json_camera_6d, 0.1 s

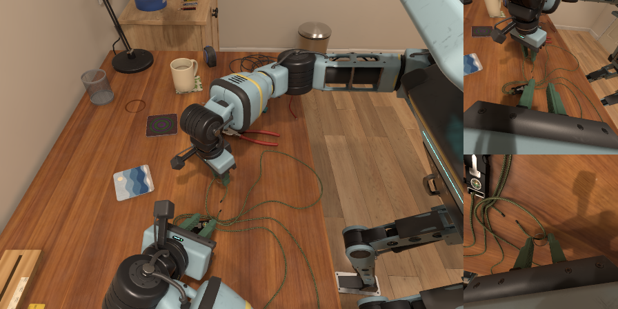R -29 59 784, 16 59 79, -65 -54 54, 30. L -56 134 575, 33 -22 92, 92 29 -26, 25. Camera 667, -1 -66 -75
{"right": {"position": [-0.029, 0.059, 0.784], "rotation": [-0.744, 0.600, -0.294, -0.648, -0.540, 0.537], "gripper": 0.030}, "left": {"position": [-0.056, 0.134, 0.575], "rotation": [0.209, -0.933, -0.294, 0.920, 0.290, -0.264], "gripper": 0.025}}

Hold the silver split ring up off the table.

{"right": {"position": [-0.034, 0.067, 0.797], "rotation": [-0.766, 0.600, -0.229, -0.613, -0.578, 0.539], "gripper": 0.027}, "left": {"position": [-0.060, 0.136, 0.563], "rotation": [0.217, -0.940, -0.264, 0.920, 0.287, -0.267], "gripper": 0.025}}
